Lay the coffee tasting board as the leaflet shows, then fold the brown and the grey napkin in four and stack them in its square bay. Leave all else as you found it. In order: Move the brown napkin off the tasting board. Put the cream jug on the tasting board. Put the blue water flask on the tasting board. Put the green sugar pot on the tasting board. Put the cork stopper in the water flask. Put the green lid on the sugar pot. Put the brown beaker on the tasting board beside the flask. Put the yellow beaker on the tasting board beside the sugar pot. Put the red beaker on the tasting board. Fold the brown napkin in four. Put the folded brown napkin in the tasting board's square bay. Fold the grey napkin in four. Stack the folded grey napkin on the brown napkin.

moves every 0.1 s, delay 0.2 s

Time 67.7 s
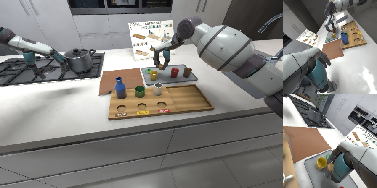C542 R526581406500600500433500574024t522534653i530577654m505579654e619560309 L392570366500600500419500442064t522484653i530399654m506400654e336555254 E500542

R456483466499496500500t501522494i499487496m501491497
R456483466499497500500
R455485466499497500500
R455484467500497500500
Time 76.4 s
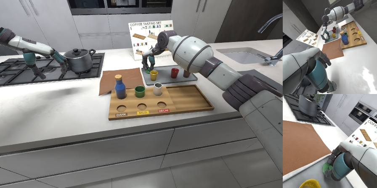C542 R511599432500600500434500575021t522537654i530578655m505578654e592565322 L392570366500600500419500442064t522484653i530399654m506400654e336555254 E500542

Ri500495500m500495500
Ri500495500m500495500
Ri500494500m500495500
Ri500494500m500495500
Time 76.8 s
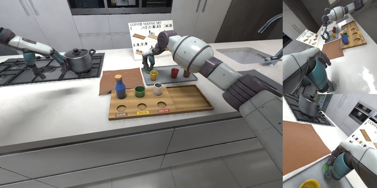C542 R510599432500600500434500575014t521538654i530571655m505573655e592565322 L392570366500600500419500442064t522484653i530399654m506400654e336555254 E500542

Rm500494500
Rt500504499i500498499m501497499
Rt501513497i500494497m501498498
Rt502522493i499489495m501496497
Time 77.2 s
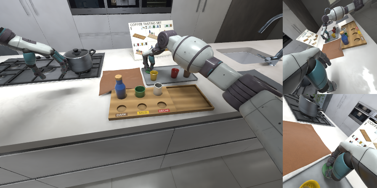C542 R510599432500600501434500575010t521537654i530566655m505569655e592565322 L392570366500600500419500442064t522484653i530399654m506400654e336555254 E500542

Rt502526491i499486494m500493497
Rt502524492
Rm501492496
Ri499491496m501491496
